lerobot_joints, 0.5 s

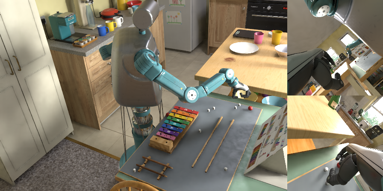R joints 49 8 -34 71 7 -73 36, 633 -140 62, 0 0 -100, 99 -10 0, 19, tips 16 23 107, 17 71 108, 7 44 74. L joints -59 5 55 127 139 -76 -97, 159 321 182, 59 -49 -64, -49 41 -76, 19, tips 16 -23 106, 17 -71 108, 7 -44 74. Torso joints 327. Base. Camera 46 -1584 1098, -1 84 -54, 99 -5 -9
{"right_j1.pos": 48.6, "right_j2.pos": 8.1, "right_j3.pos": -34.1, "right_j4.pos": 70.5, "right_j5.pos": 7.3, "right_j6.pos": -72.7, "right_j7.pos": 35.9, "right_grip.pos": 20, "right_thumb_x.pos": 16.4, "right_thumb_y.pos": 23.1, "right_thumb_z.pos": 106.8, "right_index_x.pos": 16.7, "right_index_y.pos": 71.1, "right_index_z.pos": 107.5, "right_middle_x.pos": 6.6, "right_middle_y.pos": 43.6, "right_middle_z.pos": 74.4, "left_j1.pos": -58.5, "left_j2.pos": 4.9, "left_j3.pos": 54.6, "left_j4.pos": 127.4, "left_j5.pos": 138.7, "left_j6.pos": -76.3, "left_j7.pos": -97.5, "left_grip.pos": 20, "left_thumb_x.pos": 16.4, "left_thumb_y.pos": -23.0, "left_thumb_z.pos": 106.2, "left_index_x.pos": 16.9, "left_index_y.pos": -70.7, "left_index_z.pos": 107.6, "left_middle_x.pos": 6.5, "left_middle_y.pos": -43.8, "left_middle_z.pos": 74.0, "t1.pos": 326.8, "forward.pos": 0.0, "left.pos": 0.0, "turn_left.pos": 0.0}

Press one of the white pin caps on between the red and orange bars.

{"right_j1.pos": 46.4, "right_j2.pos": 7.3, "right_j3.pos": -34.6, "right_j4.pos": 65.5, "right_j5.pos": 5.2, "right_j6.pos": -66.4, "right_j7.pos": 37.2, "right_grip.pos": 15, "right_thumb_x.pos": 17.5, "right_thumb_y.pos": 26.5, "right_thumb_z.pos": 105.7, "right_index_x.pos": 17.0, "right_index_y.pos": 66.4, "right_index_z.pos": 107.5, "right_middle_x.pos": 5.6, "right_middle_y.pos": 43.6, "right_middle_z.pos": 74.4, "left_j1.pos": -58.5, "left_j2.pos": 5.0, "left_j3.pos": 54.6, "left_j4.pos": 127.4, "left_j5.pos": 138.7, "left_j6.pos": -76.3, "left_j7.pos": -97.5, "left_grip.pos": 20, "left_thumb_x.pos": 16.3, "left_thumb_y.pos": -23.1, "left_thumb_z.pos": 106.1, "left_index_x.pos": 16.8, "left_index_y.pos": -70.7, "left_index_z.pos": 107.5, "left_middle_x.pos": 6.5, "left_middle_y.pos": -43.7, "left_middle_z.pos": 73.5, "t1.pos": 326.8, "forward.pos": 0.1, "left.pos": 0.3, "turn_left.pos": 0.0}
